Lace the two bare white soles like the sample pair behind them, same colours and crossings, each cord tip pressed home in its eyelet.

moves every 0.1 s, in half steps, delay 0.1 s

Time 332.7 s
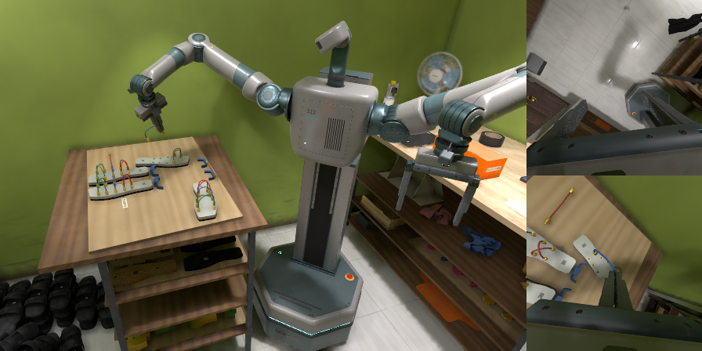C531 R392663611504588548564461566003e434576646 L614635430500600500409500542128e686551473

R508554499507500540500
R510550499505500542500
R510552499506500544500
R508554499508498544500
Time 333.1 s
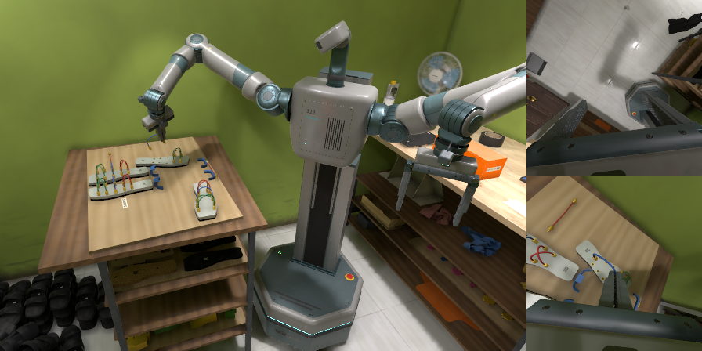C531 R393673611484584552572474565003e433577645 L614635430500600500409500542128e686551473

R508554499508498544500
R508552498508500544500
R508550498505500541500
R508550499505500534500
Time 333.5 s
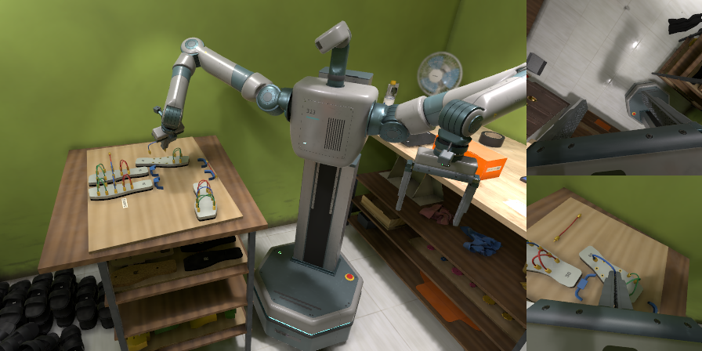C531 R394683610462574556576491564003e427584640 L614635430500600500409500542128e686551473

R506548500503500522500
R504546501502500512500
R503530501
hold
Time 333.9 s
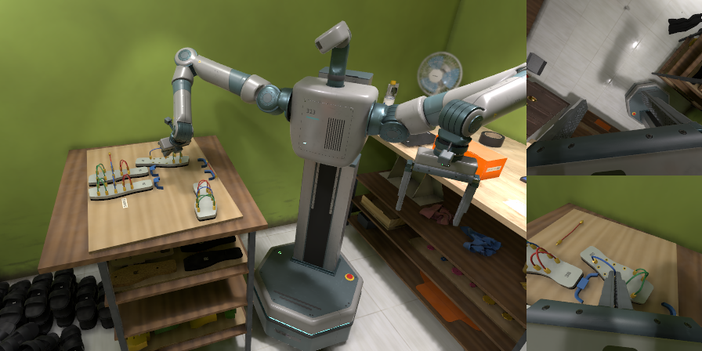C531 R395692610453568557577500564003e423592637 L614635430500600500409500542128e686551473

hold
hold
hold
R503502497
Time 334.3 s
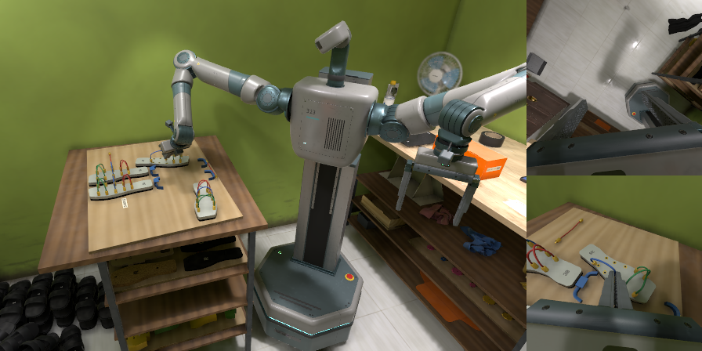C531 R395693610453568557577500564003e423592637 L614635430500600500409500542128e686551473

R504508494
R504512494
R504516499497500499500
R501520504488500495500
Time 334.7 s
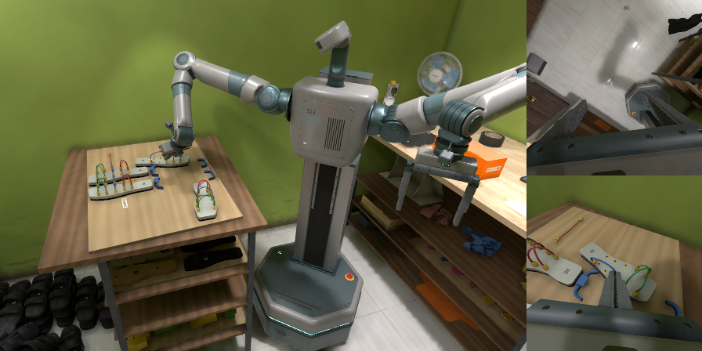C531 R396695609453568557577500564003e422594636 L614635430500600500409500542128e686551473

R500524506476500491500
R500532506479500492500
R501538504486500494500
R503536501
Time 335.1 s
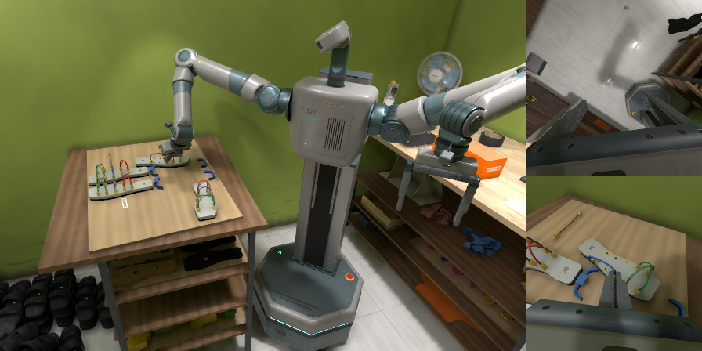C531 R395698610455574550577504564003e424590638 L615635430500600500409500542128e686551473

R501530502
R501518502
R501508502
R501504502
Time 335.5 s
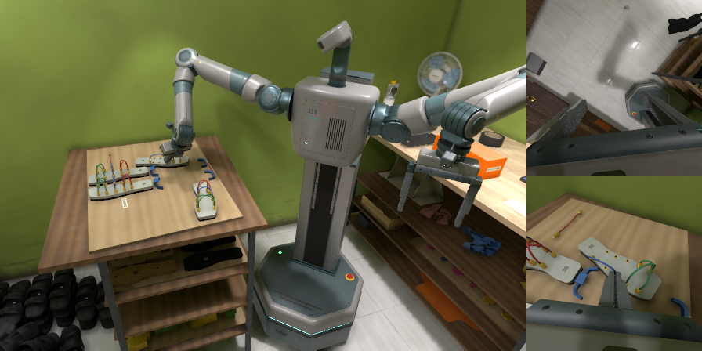C531 R396698610454574550577505564003e424590638 L615635430500600500409500542128e686551473

hold
hold
hold
R501508502499500498515
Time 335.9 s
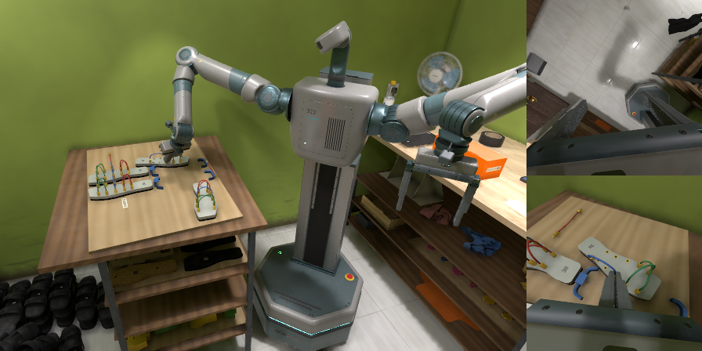C531 R395698610455575549577504564003e425589638 L614635430500600500409500542128e686551473

hold
hold
hold
R504492501
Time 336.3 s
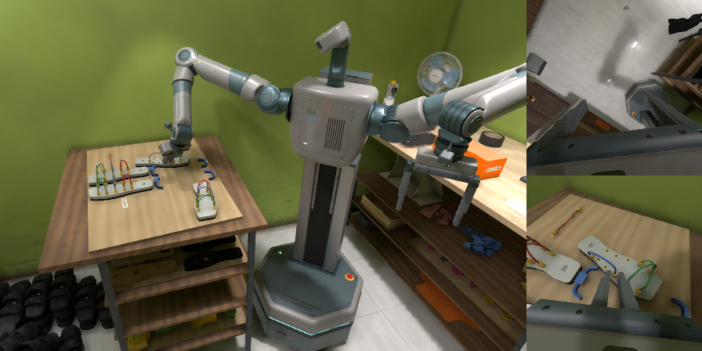C531 R395699610456575549577504564018e424589638 L614634430500600500409500542128e686551473

R513476489
R519460479499498498500
R518456477501488491500
R512462484505478482500
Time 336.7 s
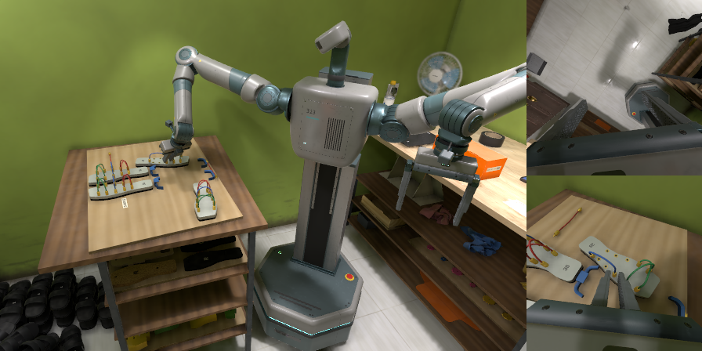C531 R397695608456576548576503564018e426587639 L614634430500600500409500542128e686551473

R506472492509472476500
R501478496510468472500e516474510
R499484498510466472500
R495484497508464472500
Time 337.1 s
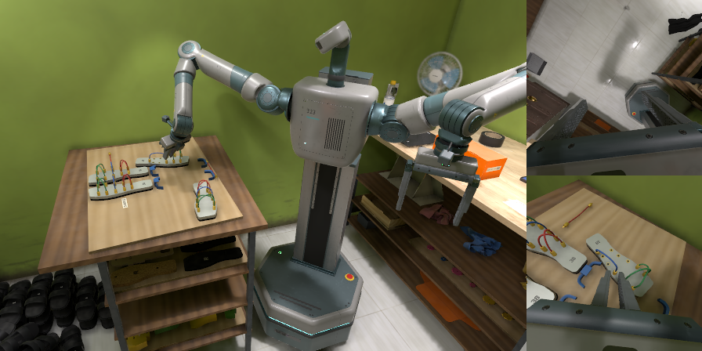C531 R398690606459580545564489576018e428581641 L614635430500600500409500542128e686551473

R494486500508464472500
R494486502508464472500
R494488502508464474500
R492488502508462474500
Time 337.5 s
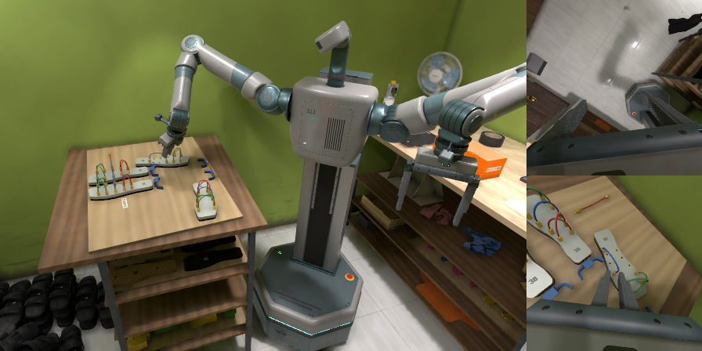C531 R397688606464584541543476587018e432575642 L614634430500600500409500542128e686551473

R490490503507462475500
R490490503507462475500
R490490503505462475500
R490490503505460475500
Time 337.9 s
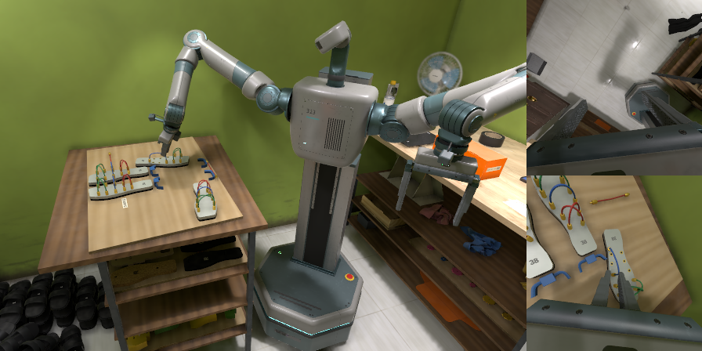C531 R395687606468587537517467593018e434570642 L614634430500600500409500542128e686551473

R490490503505460475500
R490490503503460478500
R490490503503460478500
R490490503503460478500
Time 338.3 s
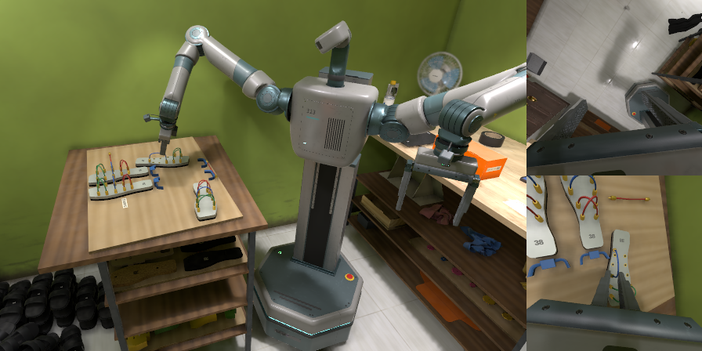C531 R393685606473591532489464593018e437566643 L614635430500600500409500542128e686551473

R490492503503460478500
R489490504501460479500
R489490504502458480500
R489490504500458481500
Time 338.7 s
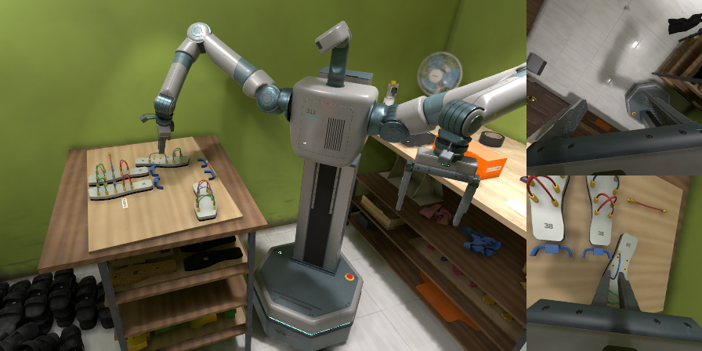C531 R391684607478594528462466586018e438564643 L614635430500600500409500542128e686551473

R490492503500458481500
R490492501498458482500
R490492503498458482500
R489492504498456482500e502512512
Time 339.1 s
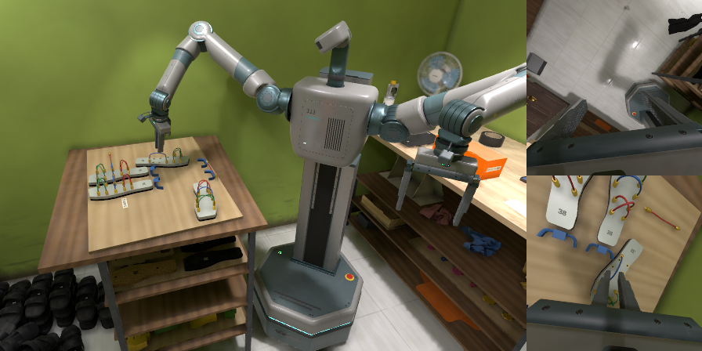C531 R389683607483596523438472573018e439563644 L614635430500600500409500542128e686551473

R489492504499456484500
R489494504499456484500
R490494503497456484500
R488492502497456484500
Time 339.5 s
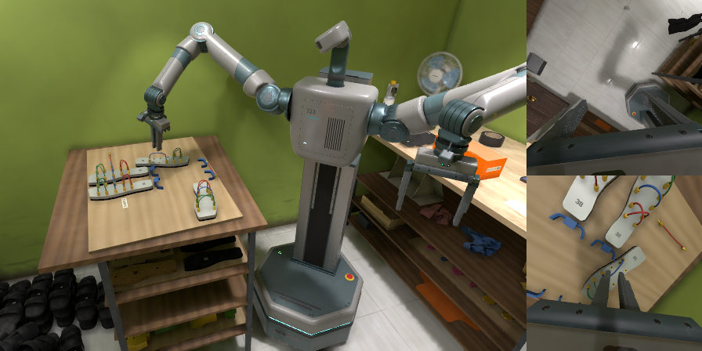C531 R386682608488598518418480554018e440565647 L614634430500600500409500542128e686551473

R490492501495456485500
R489492504495458485500
R489494504494458487500
R489494504494456487500
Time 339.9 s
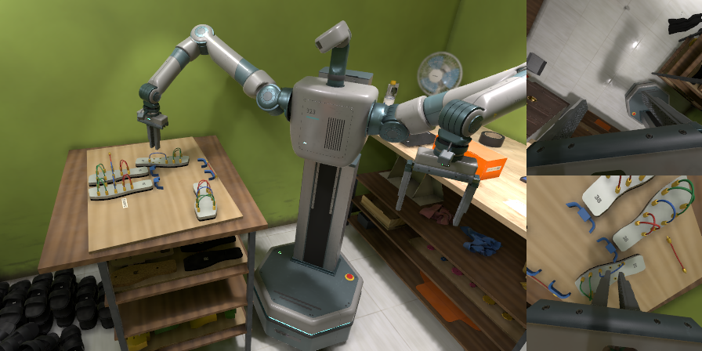C531 R384681608494599513406490531018e440568649 L614635430500600500409500542128e686551473

R490494503494456487500
R489492504494456487500
R490492503493456490500
R490494503493456490500
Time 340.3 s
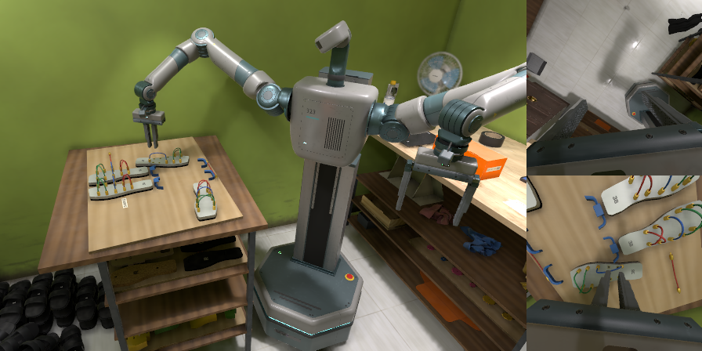C531 R382680608499600508400499505018e440572651 L614634430500600500409500542128e686551473

R489494504491456490500
R489494504491456490500
R489494504491456490500
R489494504491456490500
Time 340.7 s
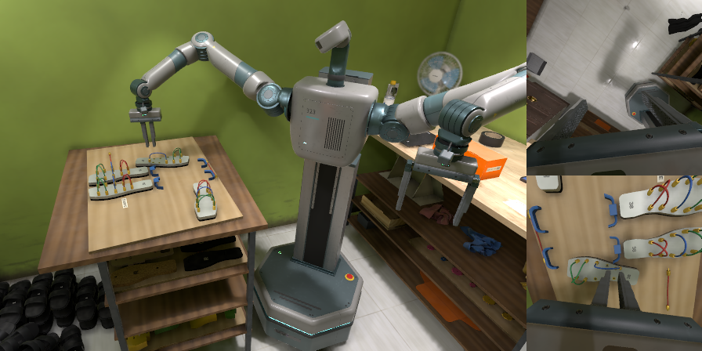C531 R379679609504600502402504478018e439576653 L614634430500600500409500542128e686551473

R488494502489456493500
R486494502489458493500
R484492503490464495500
R482492504492472496500
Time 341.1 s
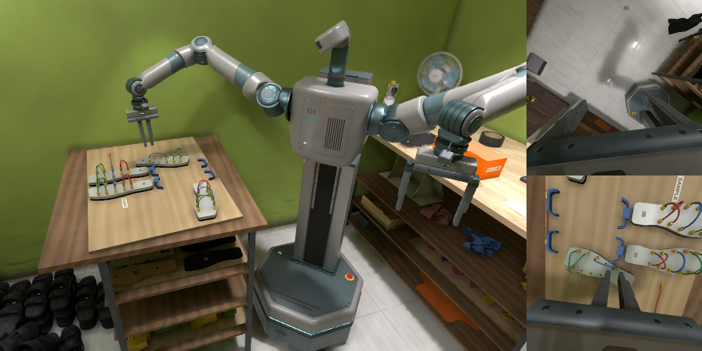C531 R377679609509600498412507453018e437581653 L614634430500600500409500542128e686551473

R487494504495482497500
hold
hold
hold
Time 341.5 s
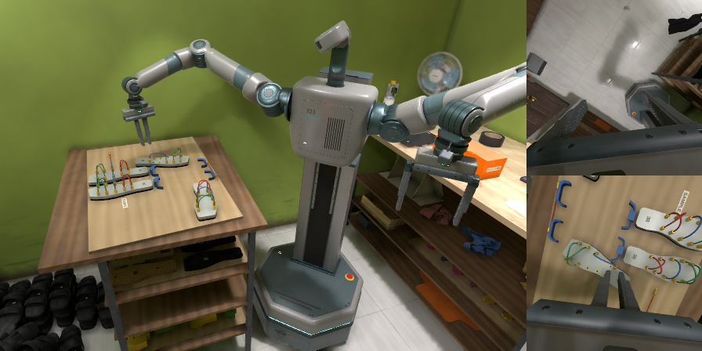C531 R374678609511599496417507444018e436583653 L614634430500600500409500542128e686551473

hold
R501512497502490499500
R500528494505480496500
R499544492508468493500
R500550494510466493500
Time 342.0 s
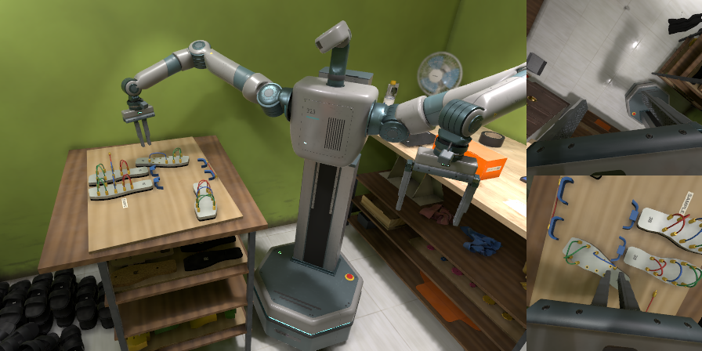C531 R374681609513599498422509438018e433586650 L614634430500600500409500542128e686551473

R504554499508470493500
R509554501505478496500
R512546505
R512536505
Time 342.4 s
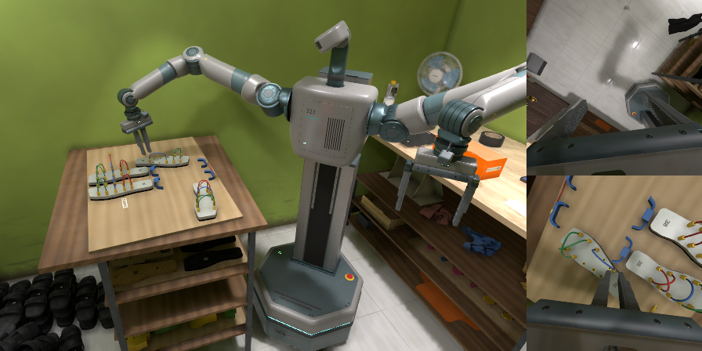C531 R375691608517598505434515427018e429591647 L614634430500600500409500542128e686551473

R508520504
R505510503500500500500
hold
R502498499
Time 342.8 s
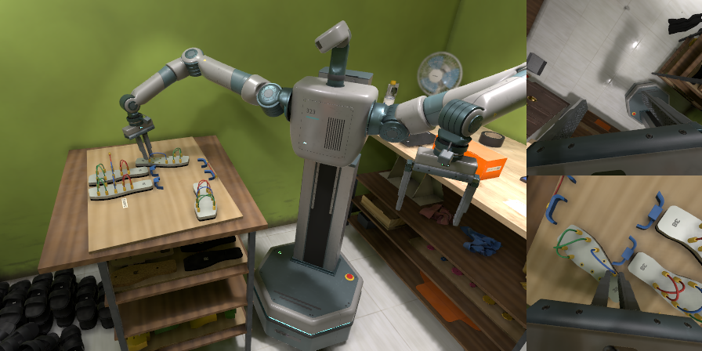C531 R376695609516598506435515426018e429591646 L614634430500600500409500542128e686551473

R502496499500500500482
hold
hold
hold
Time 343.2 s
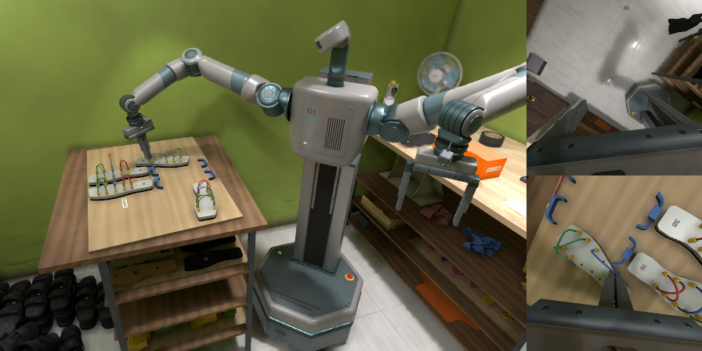C531 R376695608517598506435515426003e429591646 L614634430500600500409500542128e686551473

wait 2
R507488508497504499500
R513480513497510499500
R517478520493518498500
R519486521488524495500
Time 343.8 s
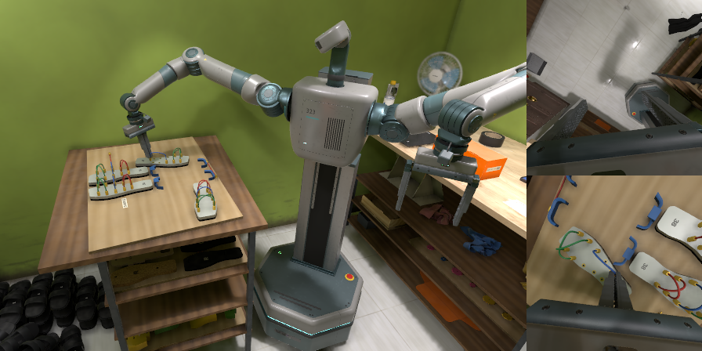C531 R377693610517598503431515429003e431589648 L614634430500600500409500542128e686551473

R520492523486532494500
R520496523484536495500
R520498523482538495500
R523498524482538495500
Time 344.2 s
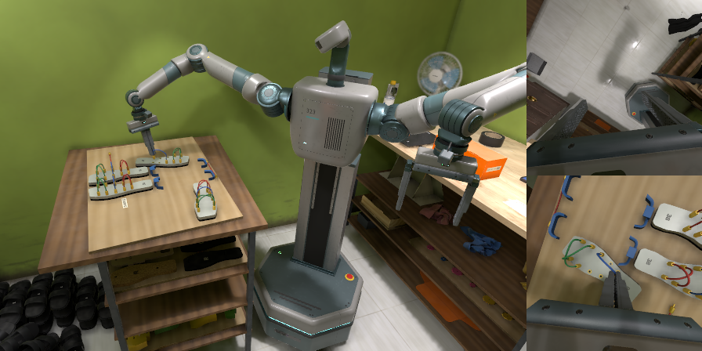C531 R380693614520597490418511443003e435587653 L614634430500600500409500542128e686551473

R523498526482538497500
R523496526481540500500
R524498524481540500500
R525498526481540500500
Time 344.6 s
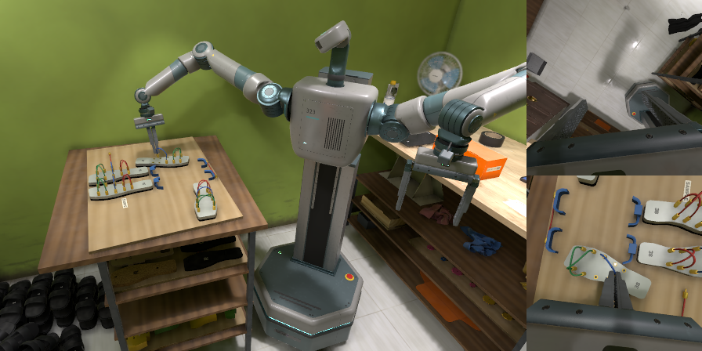C531 R384693618517595474407506464003e442585660 L614634430500600500409500542128e686551473

R525498526482538502500
R524498524482538504500
R526498523483538506500
R526498523483538506500
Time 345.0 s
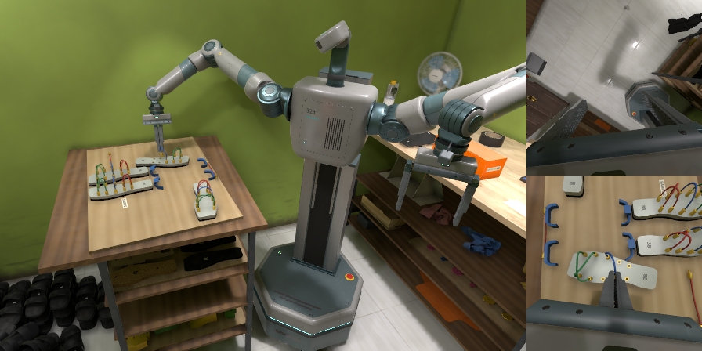C531 R388693622507592461401502486003e452585668 L614634430500600500409500542128e686551473

R524498524483536506500
R521498520485530505500
R521498520489524504500e555516539
R520500517493518504500e551514534
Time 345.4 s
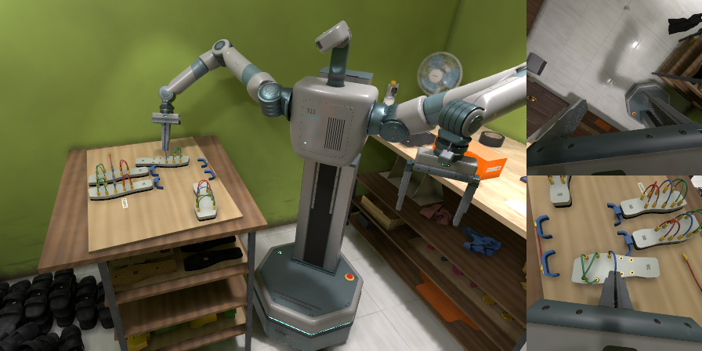C531 R391693626496588453400499505003e462586676 L614634430500600500409500542128e686551473

R514500512495512504500
hold
hold
hold
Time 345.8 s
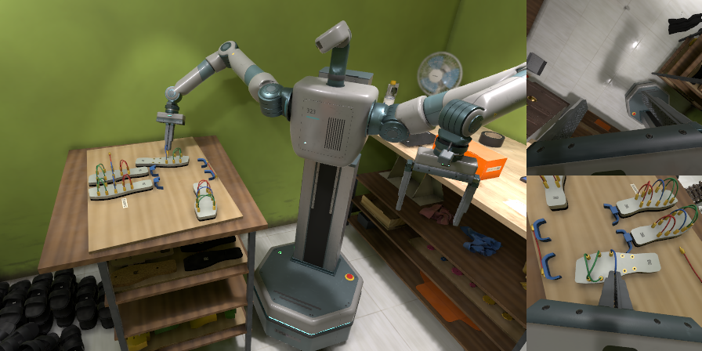C531 R393693627492587451401497511003e467588679 L614634430500600500409500542128e686551473

hold
R503498501
R501500504
R501506508
R499510509
